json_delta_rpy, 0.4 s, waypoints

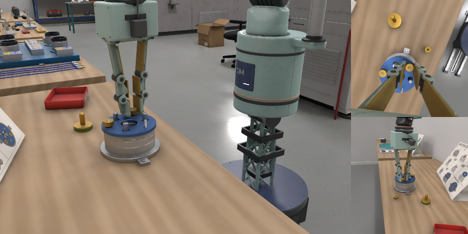R 802 385 947, 0 0 -100, -99 -14 0, 24. Camera 1084 1135 1231, -44 -82 -37, -88 48 -1

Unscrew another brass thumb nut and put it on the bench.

{"arm": {"position": {"x": 0.1, "y": -0.1, "z": -0.1}, "rotation": {"roll": 0.0, "pitch": 0.0, "yaw": 37.3}, "grip": 0.09}}
